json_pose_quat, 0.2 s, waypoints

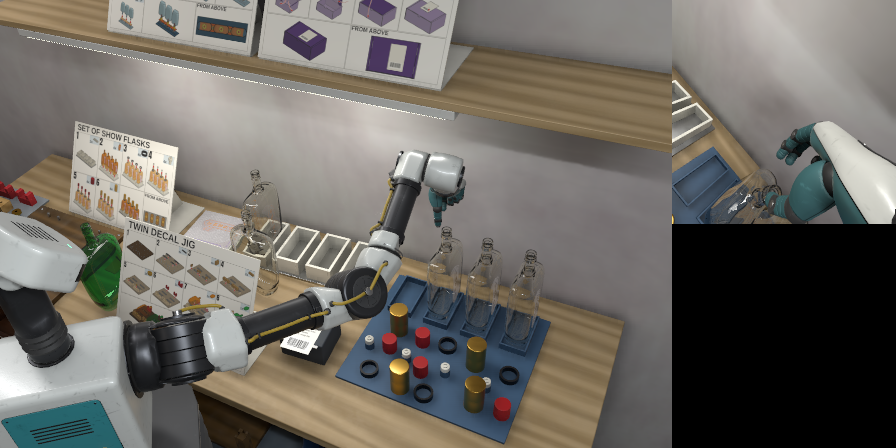R 408 -757 327, 0 0 -100, 92 -39 0, 42, tips 15 18 124, 24 75 125, 7 76 125, -10 40 66, -22 39 60. Base. Camera -726 -355 1328, 76 -11 -65, -20 -98 -8
{"arm": {"position": [0.408, -0.757, 0.327], "rotation": [0.002, -0.834, -0.551, -0.001], "gripper": 0.042, "thumb": [0.015, 0.018, 0.124], "index": [0.024, 0.075, 0.125], "middle": [0.007, 0.076, 0.125], "ring": [-0.010, 0.040, 0.066], "little": [-0.022, 0.039, 0.060]}, "base": [0.000, 0.000, 0.000]}

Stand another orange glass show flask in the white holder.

{"arm": {"position": [0.392, -0.770, 0.327], "rotation": [0.003, -0.829, -0.559, 0.000], "thumb": [0.015, 0.019, 0.124], "middle": [0.006, 0.076, 0.125], "little": [-0.021, 0.039, 0.060]}}
